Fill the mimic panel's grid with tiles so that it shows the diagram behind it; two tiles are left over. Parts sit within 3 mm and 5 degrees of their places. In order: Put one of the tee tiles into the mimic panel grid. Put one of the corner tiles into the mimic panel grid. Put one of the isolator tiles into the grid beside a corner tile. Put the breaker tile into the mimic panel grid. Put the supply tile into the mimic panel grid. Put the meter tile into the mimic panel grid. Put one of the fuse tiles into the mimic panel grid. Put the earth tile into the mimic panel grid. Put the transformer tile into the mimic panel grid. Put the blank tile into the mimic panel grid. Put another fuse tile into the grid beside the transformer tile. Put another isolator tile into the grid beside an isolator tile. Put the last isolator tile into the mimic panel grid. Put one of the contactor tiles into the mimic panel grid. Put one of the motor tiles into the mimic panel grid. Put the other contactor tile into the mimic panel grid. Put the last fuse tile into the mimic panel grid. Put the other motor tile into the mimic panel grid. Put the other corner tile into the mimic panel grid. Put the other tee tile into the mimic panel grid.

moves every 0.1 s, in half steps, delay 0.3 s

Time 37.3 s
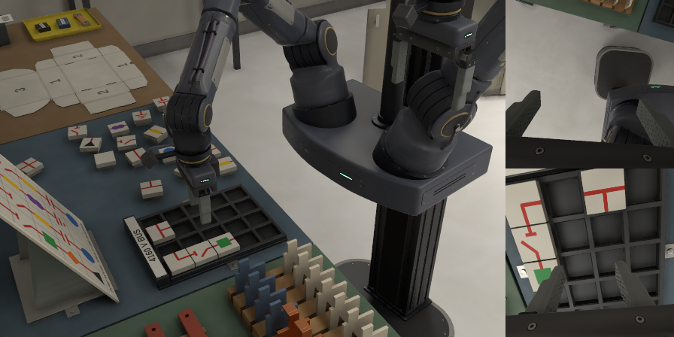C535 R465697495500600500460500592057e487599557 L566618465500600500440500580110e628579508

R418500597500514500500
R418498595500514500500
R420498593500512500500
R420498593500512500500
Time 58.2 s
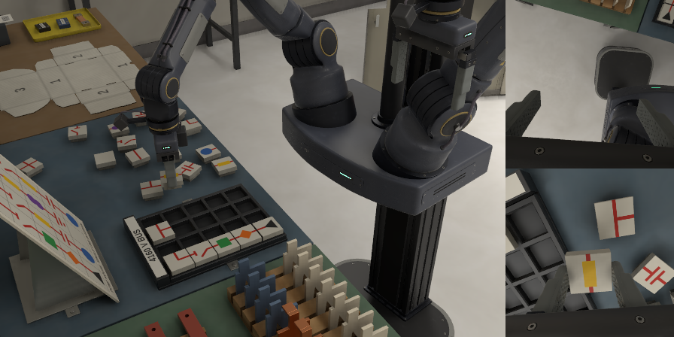C535 R450697516501600500475500597047e481595571 L566618466500600500440500580110e628579508

R515512450498484500500
R508506477498492500500
hold
R500498502
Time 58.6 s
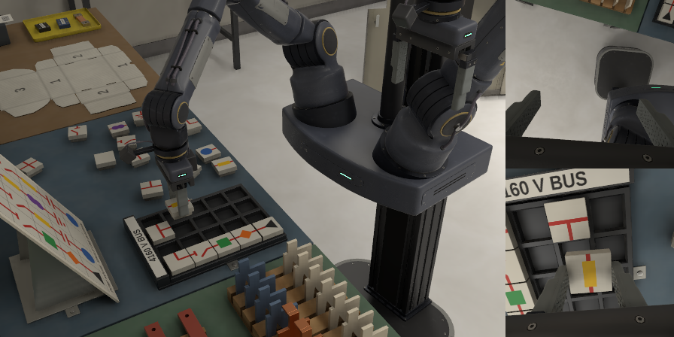C535 R456699497500600501455500589047e481602559 L566618465500600500440500580110e628579508

hold
R500502502
R501514504
R501528504
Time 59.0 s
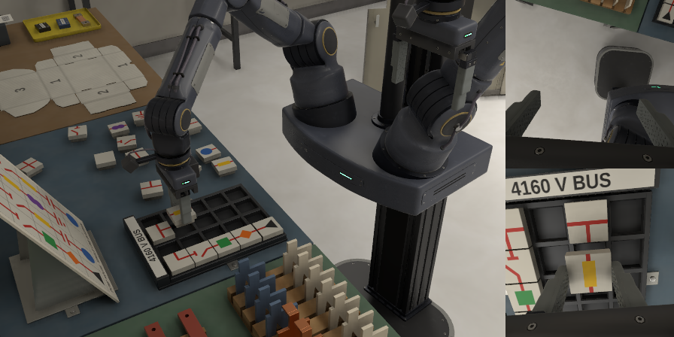C535 R456700495500600500453500588047e481603559 L566618466500600500440500580110e628579508

R499532504
R500528502500500502510
R502520502
R502512502
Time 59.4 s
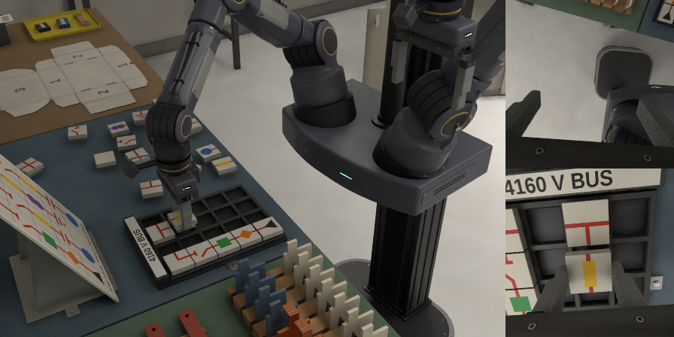C535 R456704495500600500453500588047e481604558 L566618465500600500440500580110e628579508

hold
R500498502
R502482502
R501468504
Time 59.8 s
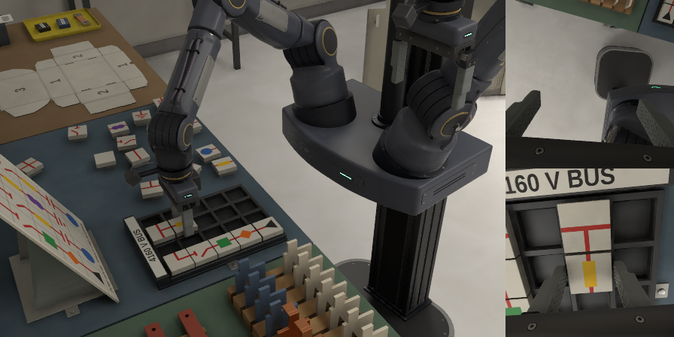C535 R456708495500600500453500588057e480606556 L566618465500600500440500580110e628579508

R497464518
R490466535
R481464560500504500500
R473466583e488464567
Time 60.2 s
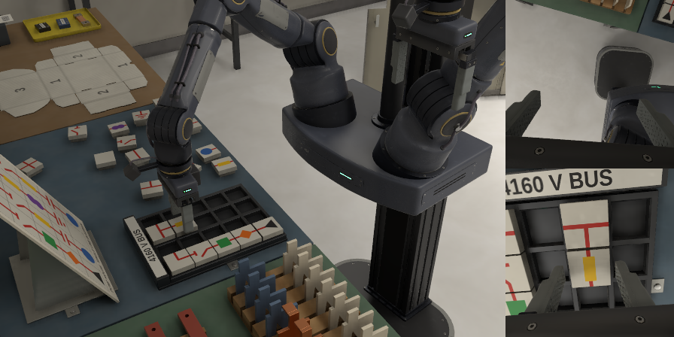C535 R456703496500600500453500588057e481603559 L566618465500600500440500580110e628579508

R468478602500504500500
R463492617500506500500
R462498623500508498500
R462500623500506498500
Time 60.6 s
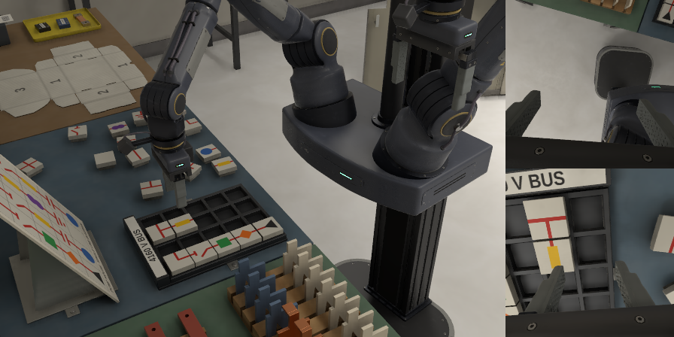C535 R451697509499600500455500589057e480597568 L566618465500600500440500580110e628579508

R462500621500506500500
R462500621500506500500
R462498621502506500500
R462498621502506500500
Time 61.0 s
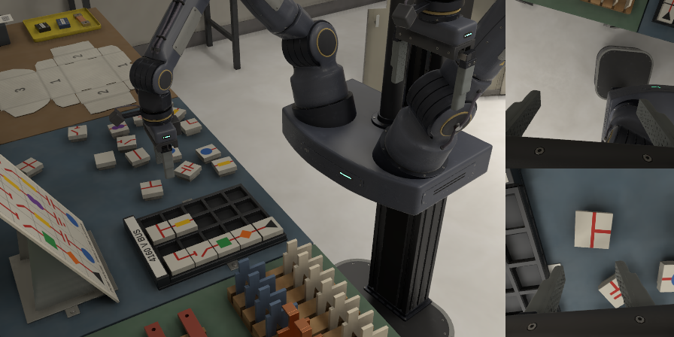C535 R443697535500600500459501591057e478591585 L566618466500600500440500580110e628579508

R462498619500506500500
R462500623500506500500
R462500623500506500500
R462498623500506500500
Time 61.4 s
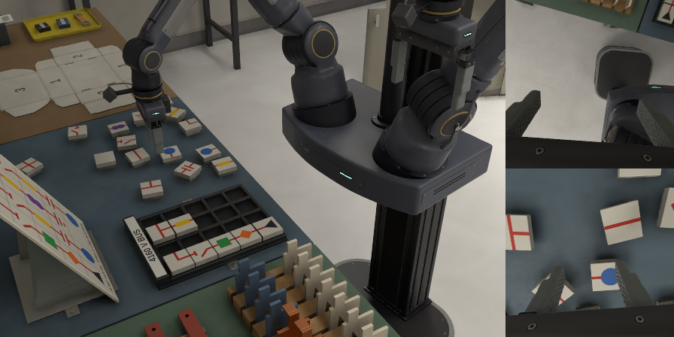C535 R434697561500600500464500593057e479588599 L566618466500600500440500580110e628579508

R460500623500506500500
R462506619502506502500
R467512608502506502500
R471514596500506500500
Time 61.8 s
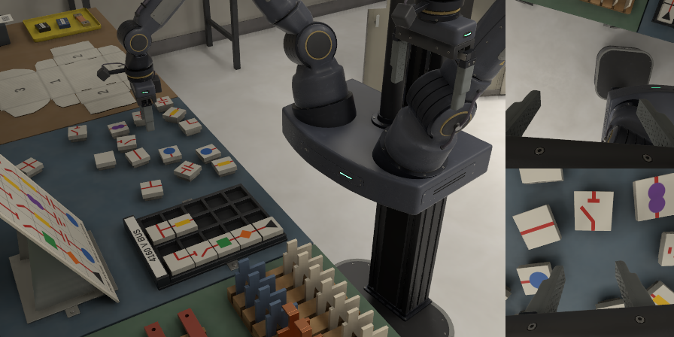C535 R424697591501600499468501595057e480588613 L566617466500600500440500580110e628579508

R479518573500504500500
R487518549
R493510525
hold
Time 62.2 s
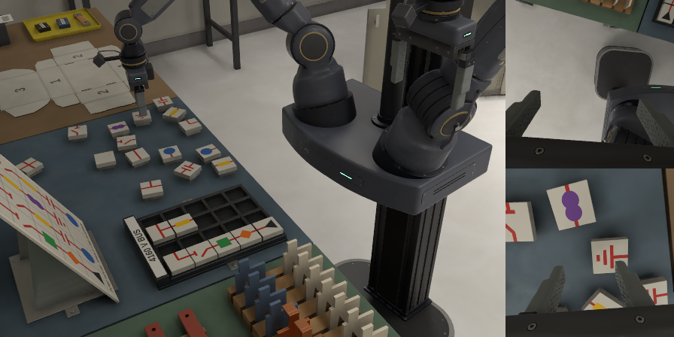C535 R418701611500600499472501596057e477591619 L566617466500600500440500580110e628579508

hold
hold
hold
R502524498
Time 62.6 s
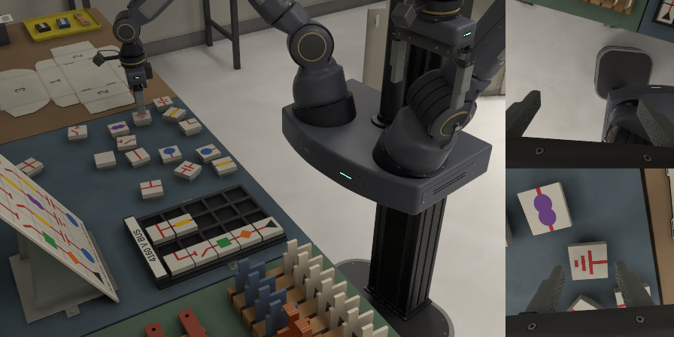C535 R417702614500600500472500596057e476593620 L566617466500600500440500580110e628579508

R502546498500500500484
R502540500
R502518502500500500480
R502504500
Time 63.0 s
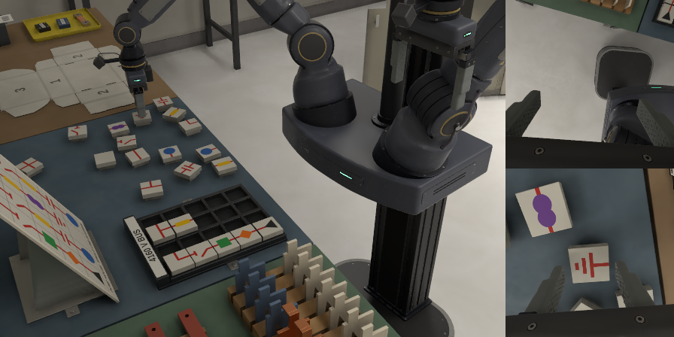C535 R417706614500600500472500596057e475593620 L566617466500600500440500580110e628579508

R502500500
hold
R502496500
R502478500
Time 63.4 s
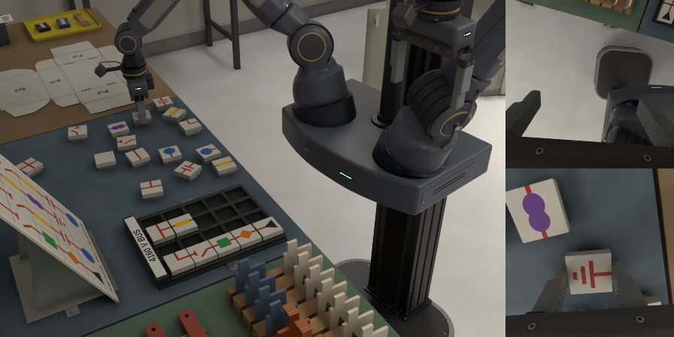C535 R417710614500600500472500596047e472596620 L566617466500600500440500580110e628579508

R504458499
R510450488500494500500
R519454471500486500500
R532462449500476500500
